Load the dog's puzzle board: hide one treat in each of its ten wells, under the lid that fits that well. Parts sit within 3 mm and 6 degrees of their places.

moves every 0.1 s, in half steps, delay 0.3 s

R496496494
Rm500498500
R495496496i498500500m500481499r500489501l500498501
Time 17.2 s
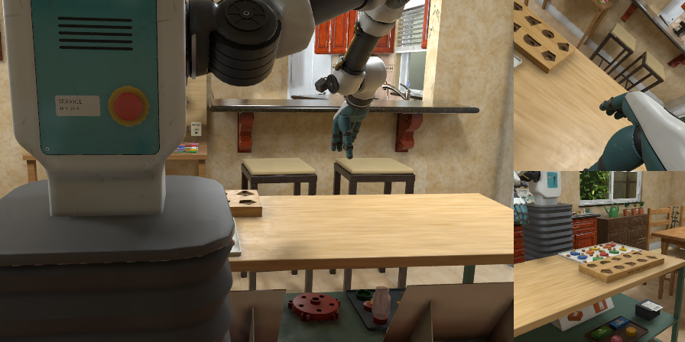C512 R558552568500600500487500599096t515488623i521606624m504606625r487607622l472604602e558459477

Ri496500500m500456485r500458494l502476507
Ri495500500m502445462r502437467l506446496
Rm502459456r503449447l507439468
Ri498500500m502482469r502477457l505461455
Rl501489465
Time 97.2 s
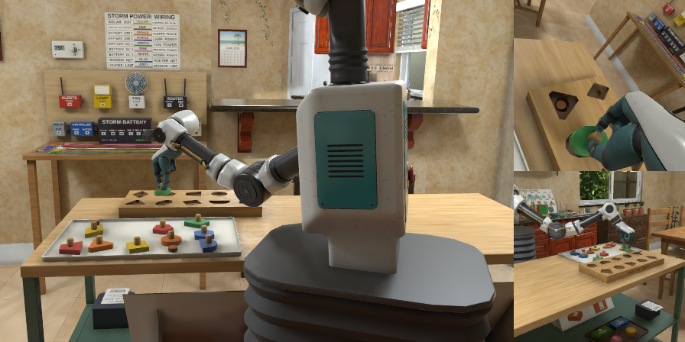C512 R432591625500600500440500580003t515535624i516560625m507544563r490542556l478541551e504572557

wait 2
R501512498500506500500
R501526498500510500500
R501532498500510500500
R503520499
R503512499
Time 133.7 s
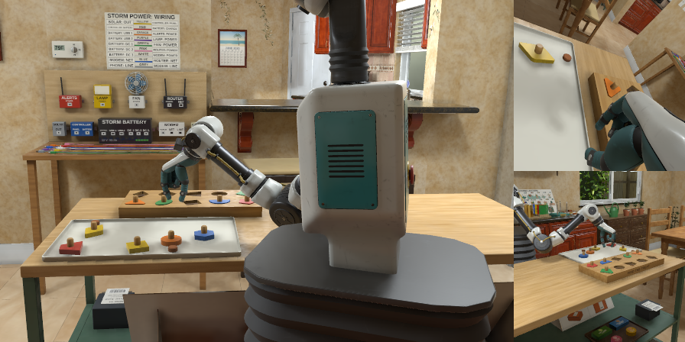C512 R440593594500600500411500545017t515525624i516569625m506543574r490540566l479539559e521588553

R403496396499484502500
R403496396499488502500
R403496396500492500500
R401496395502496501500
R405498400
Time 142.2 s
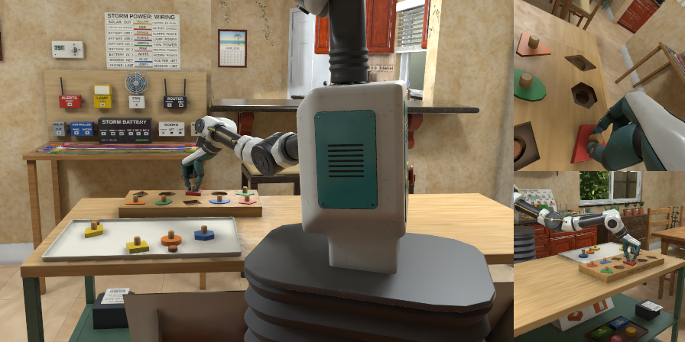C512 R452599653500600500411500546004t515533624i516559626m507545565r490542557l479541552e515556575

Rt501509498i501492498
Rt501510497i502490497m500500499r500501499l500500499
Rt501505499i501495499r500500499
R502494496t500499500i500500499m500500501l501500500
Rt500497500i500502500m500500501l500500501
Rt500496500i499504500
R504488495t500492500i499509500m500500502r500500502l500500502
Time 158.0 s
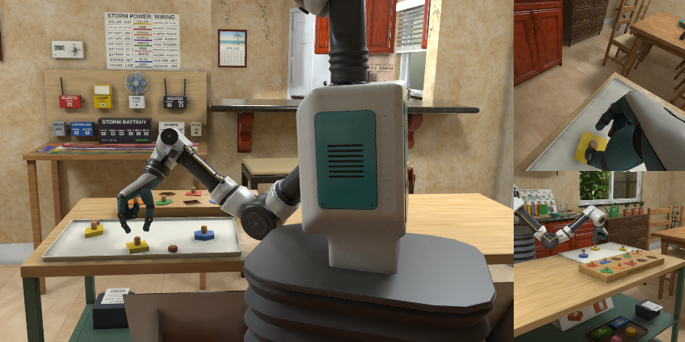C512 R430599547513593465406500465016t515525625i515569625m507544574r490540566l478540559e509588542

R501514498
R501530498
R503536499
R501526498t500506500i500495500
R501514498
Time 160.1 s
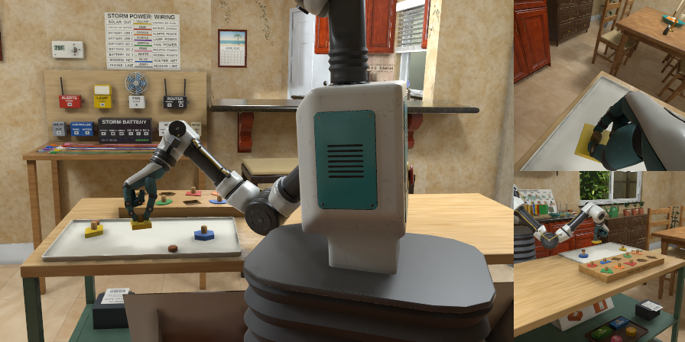C512 R432590556507593463402500481003t515535624i516560625m507544568r490540560l479540554e514586550

R537496604500558500500
R535496602500558500500m500501497r500501499l500501498
R535496602500560500500
R536496600502560501500
R535496602502560501500t502513496r499501499
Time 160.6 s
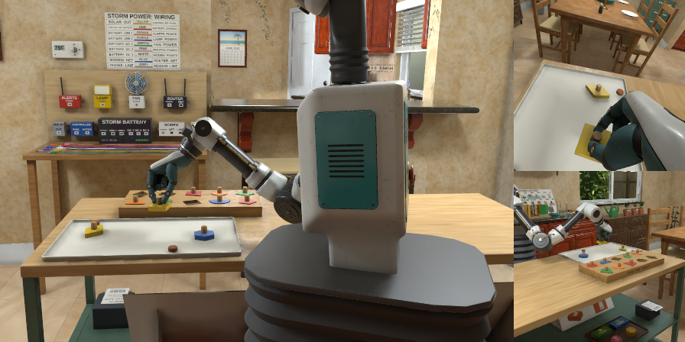C512 R440588581490593464404500529003t515535624i516560625m507545564r490541557l478542551e533583565

R536498600502558501500
R535498602500560500500
R536498600500560500500
R533498592500556500500
R529504581503548499500
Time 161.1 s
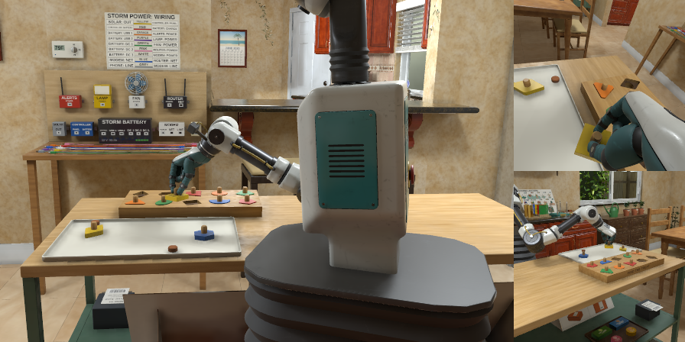C512 R448589607473593473430500571003t515534624i516560625m507545562r490542556l478542550e547578572

R521508563503538499500
R515510541500526500500
R510508522500516500500
R505502509
hold
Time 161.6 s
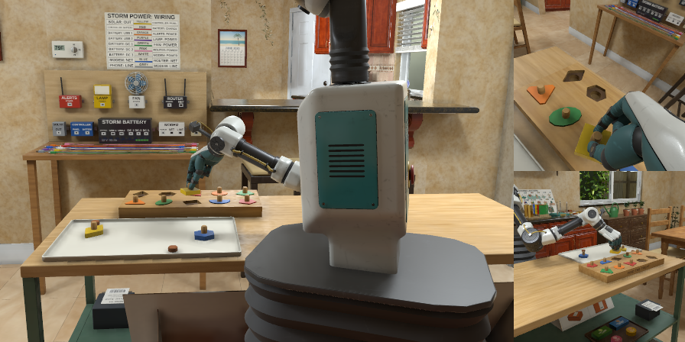C512 R454590626465593485460500592003t515534624i516560625m507545562r490542556l478542550e547576573

hold
hold
R502512496502502501500
R499526497
R500532496500502500500
R499520497
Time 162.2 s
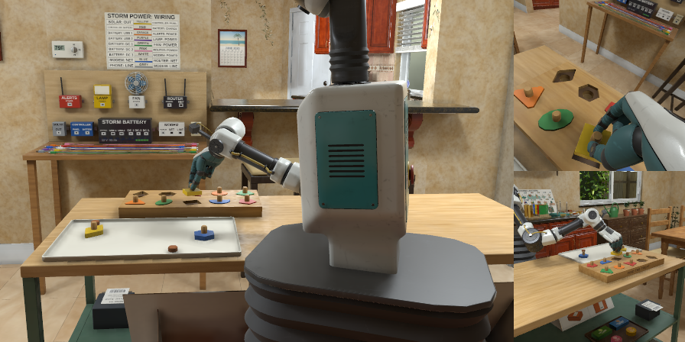C512 R455591627465593486463500593003t515534624i516560625m507545562r490542556l478542550e547577573

R501512498
R501508498
R502506496
R502508496
R502510496
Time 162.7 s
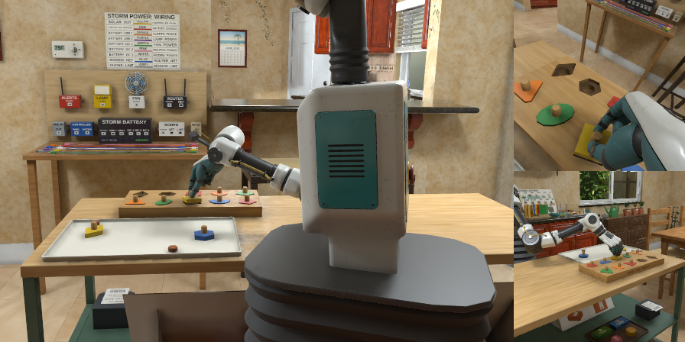C512 R454598627465593487464500593003t515534624i516560625m507545562r490542556l478542550e546580570

R501512498
R501506498
hold
hold
Rt500507498i501493498
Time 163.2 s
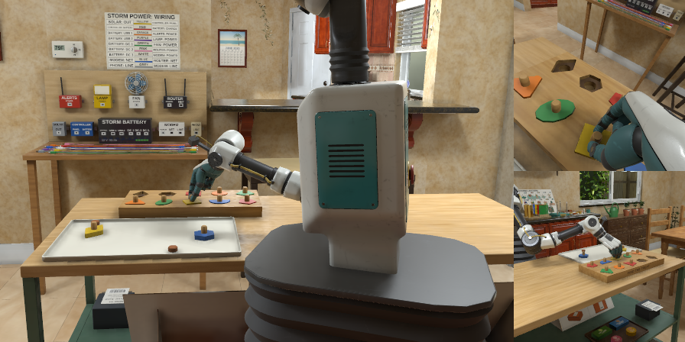C512 R454601627465593487464500593003t515534624i516560625m507545562r490542556l478542550e547581570

R501496498t499500500i500499500
Rt500498500i500502500
R501494498t500496500i500504500
R502486496t500493500i499507500m500500502r500499502l500499501
R502470496t500492500m500497504r501497503l501497503
R502448496t500495500i500504500m500499505r500499506l500498504
R501434498m500498505r500499504l501499506
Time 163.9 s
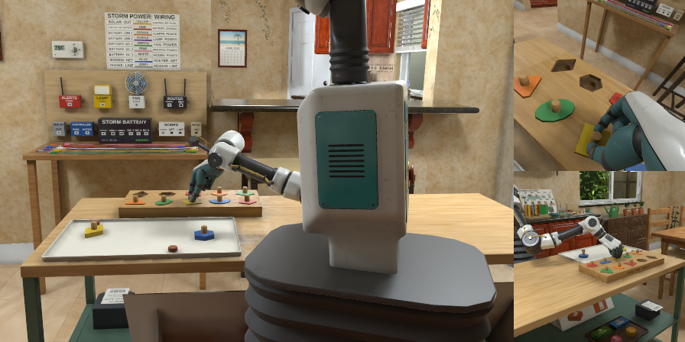C512 R454600627465593487464500593010t515530624i515564625m507545563r490542556l478542551e547581570

R501444498m499500507r500500503l501499505
R501462498r500500502
R502484496m499501504r500500502l500500502
Rr500500502
Rr500500502l500500501
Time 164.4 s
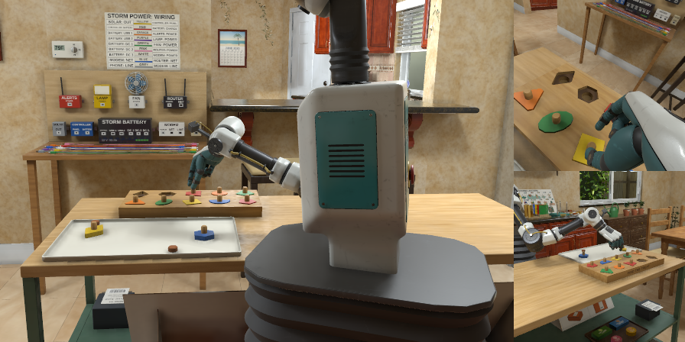C512 R454589627465593487464500593016t515525624i515569625m506543572r490540563l479539558e546576573

Rm500500501r500500502
hold
B503501500
B511505499
B522511497
B532516496
B539519495
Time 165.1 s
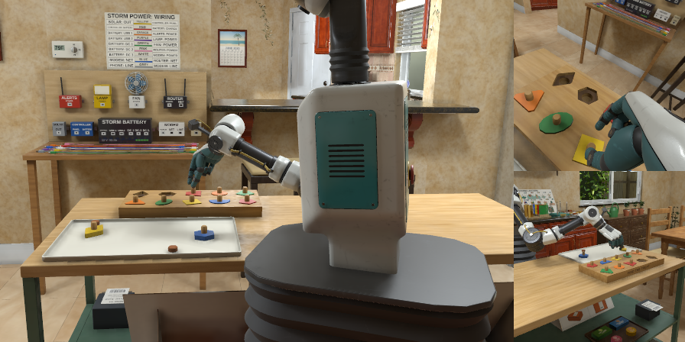C512 R454588627465593487464500593016t515525624i516569625m506543574r490540566l479539559e544576573

B542520495
B541520495
B536518495
B528514496
B517508498
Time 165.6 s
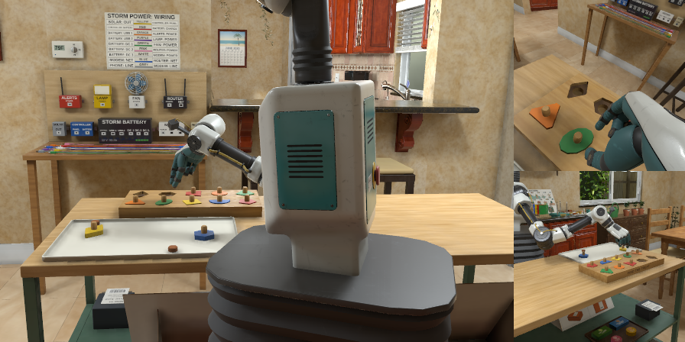C512 R436589626465593487466500594016t515525624i516569625m506543574r490540566l479539559e524576570

hold
hold
hold
hold
hold
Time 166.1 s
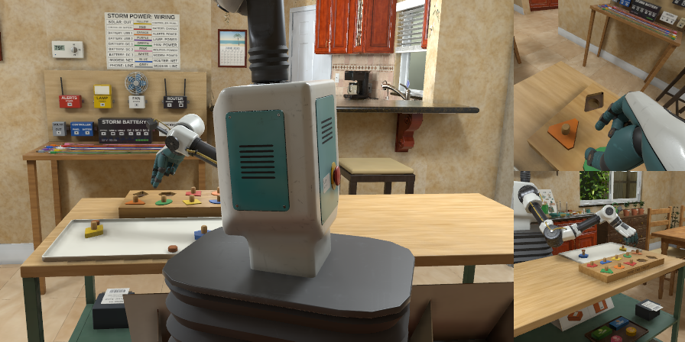C512 R426589626465593488467500594016t515525624i516569625m506543574r490540566l479539559e518576570

hold
hold
hold
R484500482502488494500t500499500i500501500
R460504466505472489500
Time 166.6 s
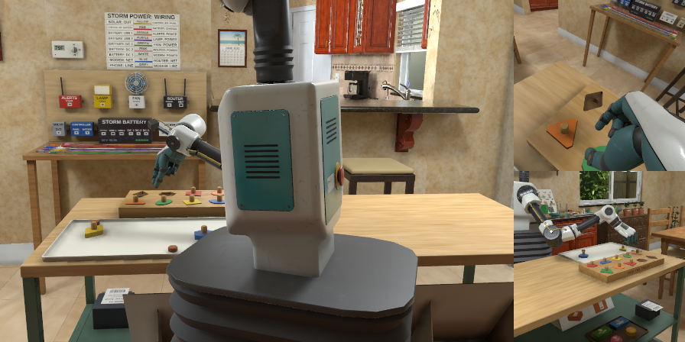C512 R426589626465593487467500594016t515525624i516569625m506543574r490540566l479539559e517576569

R433512444509456484500
R419514434512446481500i499500500
R412518424515440480500
R411516423519438482500
R413518422520438484500
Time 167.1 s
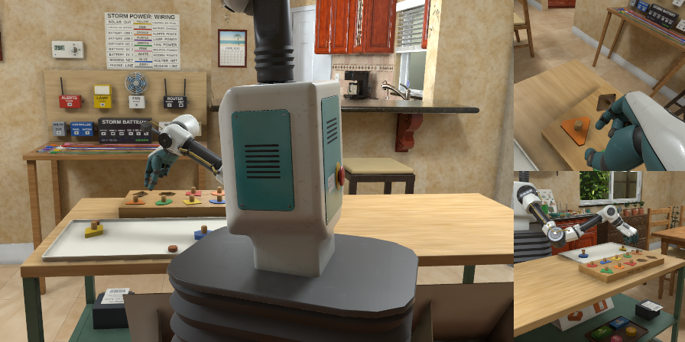C512 R418591619475596485448500586018t515524624i516570625m506543574r490540566l479539559e501580563

R417516424521440487500
R425514430520444489500
R436512441518454493500
R455508457513466495500
R471504471510478498500
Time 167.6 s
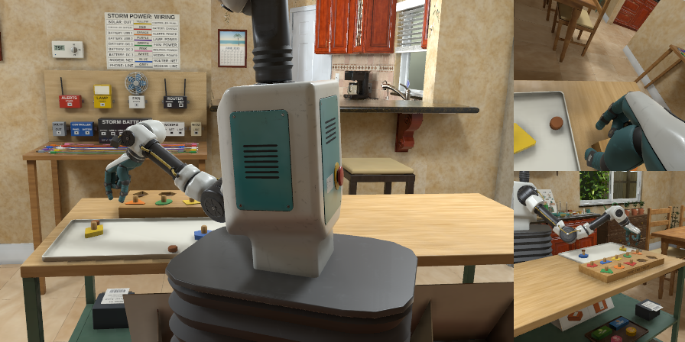C512 R398596601495600492413500549018t515524624i515570625m506543574r490540566l479539559e478580549

R487498484
R497498492502496501500
hold
hold
hold
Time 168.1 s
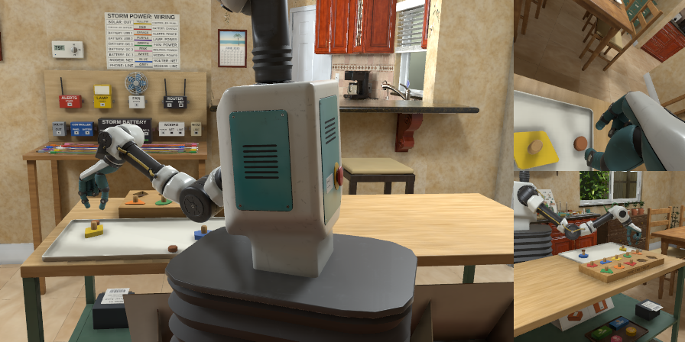C512 R389598594500600500404500529018t515524624i515570625m506543574r490540566l479539559e472579544

R503520499
R503542499
R503554497
R501540498
R501526498
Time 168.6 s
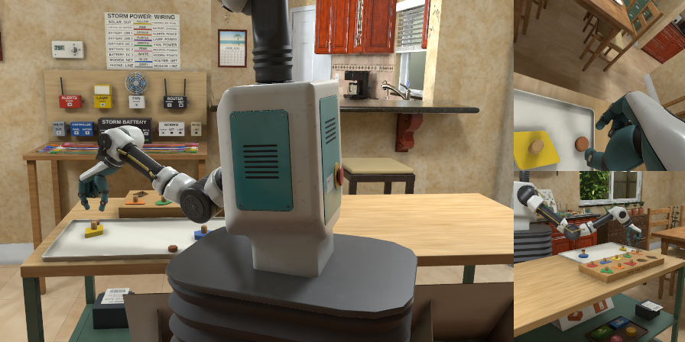C512 R389603594500600500404500528018t515524624i515570625m506543574r490540566l479539559e473580544

R501512498t500504500i500495500
R502504496
R502502496t500504500i500494500
Rt500504500i500494500
Ri501494500
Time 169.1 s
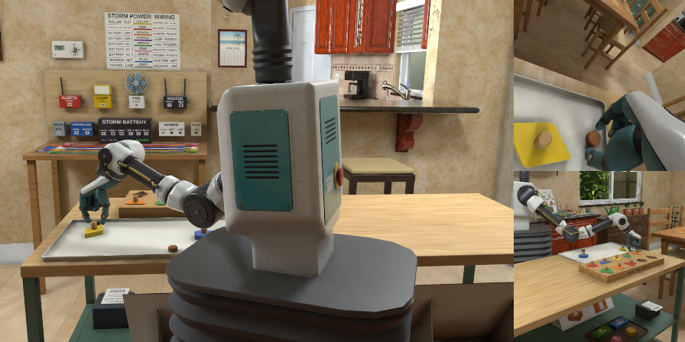C512 R389609594500600500404500528013t515527624i515567626m506543574r490540566l479539559e474582543

Rt500501500i501496499
Rt500507498i501491497m500500498r500500499l500500499
Rt501513496i502487495m500500497r500500497l501500497
R503492499t501515496i502487496
R503480499i502487496m500500497r500500497l501501497
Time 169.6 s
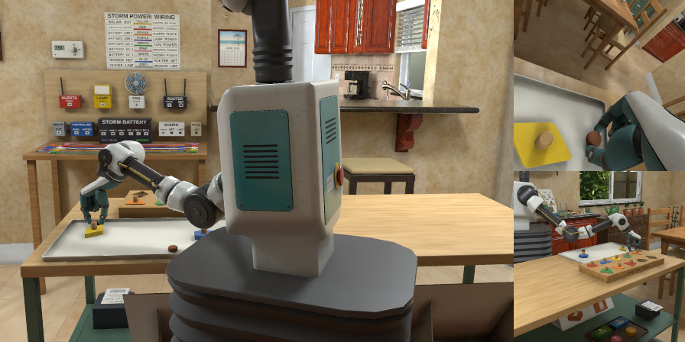C512 R389610594499600500404499529010t515528624i516563626m506543574r490540566l479539559e475582543

R504458502500502500500m500500497r500500497l501501497
R510436508m500500497
R520424526500506500500m500500497r500500497l500500498
R535426545500510500500
R550440567500516500500t502514496m500500497r500501497l500500498
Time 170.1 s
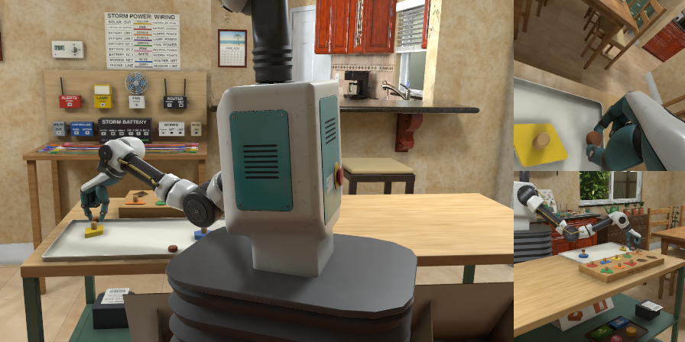C512 R390604595500600500404500529008t515529624i515562625m506544569r490540561l479540554e474581544

R564462585500522500500
R573482596500524500500m500500497l500501498
R575494601500524500500
R575496601500524500500m500501498r499501499
R575496601500524500500
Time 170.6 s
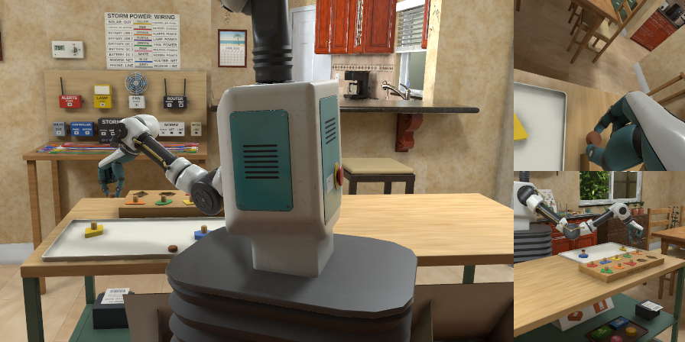C512 R402592612500600500409500543008t516530624i515562625m506544565r490541557l479540552e481576556

R576494599502524501500
R576494599502524501500r500502499l500501500
R570498592503524499500
R561504582501520498500
R546510561500516500500
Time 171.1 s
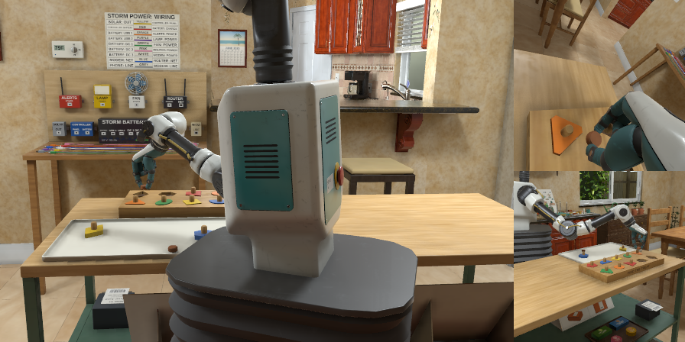C512 R420592637499600500420500560009t516530624i515562625m506545563r490542556l478541551e492569567

R534512543502512501500
R519510521
R510504508
hold
hold
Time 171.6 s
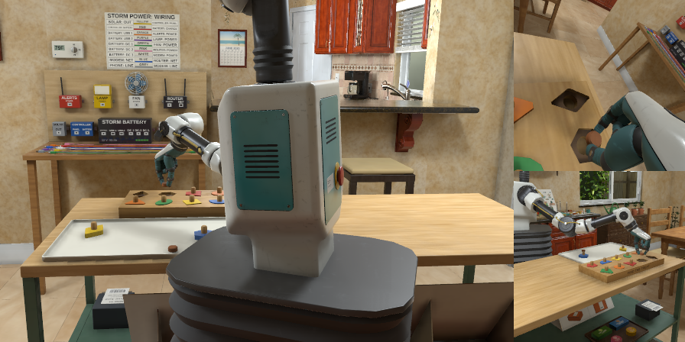C512 R431595651500600500428500569009t516530624i515562625m506545563r490543556l478542551e494565571

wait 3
R502496494
hold
R502494494
hold
hold
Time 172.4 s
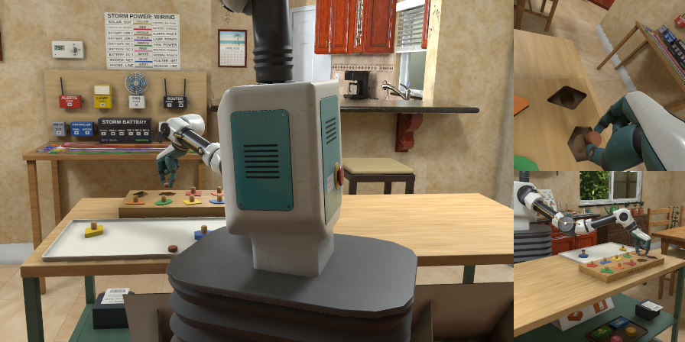C512 R431596652500600500428500569009t516530624i515562625m506545563r490543556l478542551e495565571

hold
R501514498
R500532500t501511497i502490497
R501540498t500504499i500497499
R501530498t500499500i500501500
R502518496t500497500i500503500
